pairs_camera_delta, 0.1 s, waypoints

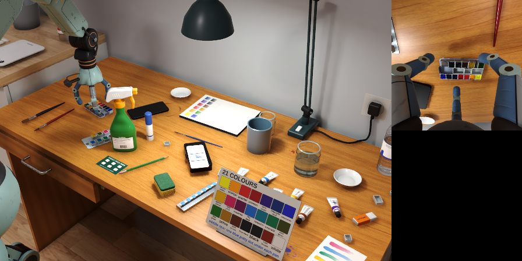R -373 -102 1637, 1 83 56, -28 -53 80, 96, tips 0 -56 146, 48 27 147, -49 28 147. Base. Camera 1615, -1 -83 -56

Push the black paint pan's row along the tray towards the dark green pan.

position x=+12 y=+16 z=-38 rotation rx=-0.6 ry=-4.2 rz=-2.8 grip=-1 thumb thumb_x=+0 thumb_y=-1 thumb_z=+0 index index_x=+0 index_y=+0 index_z=+0 middle middle_x=+1 middle_y=+0 middle_z=+0 | base forward=+0 left=-1 turn_left=+0.0
